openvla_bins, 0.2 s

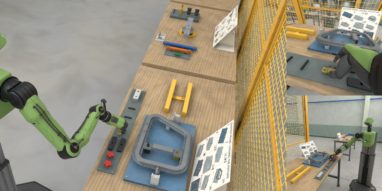R -132 181 1907, 11 42 90, 94 24 -22, 23, tips 15 21 124, 15 74 126, 6 43 74, -10 40 66. Base. Camera 1403, 8 -77 -63

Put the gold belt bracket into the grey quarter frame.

127 135 135 128 125 132 63 128 128 128 128 128 128 128 128 128 128 128 128 128 128 128
